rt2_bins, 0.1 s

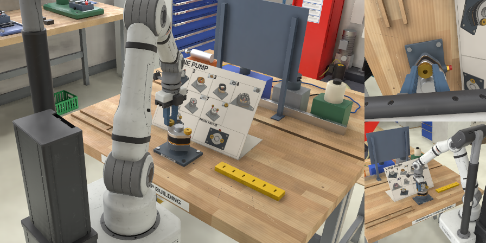R 435 245 974, 0 1 -100, 100 2 0, 26. Base. Camera -474 -720 1675, 63 62 -47, 72 -70 3

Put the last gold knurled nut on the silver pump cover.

0 128 128 128 128 128 84 255 128 128 128
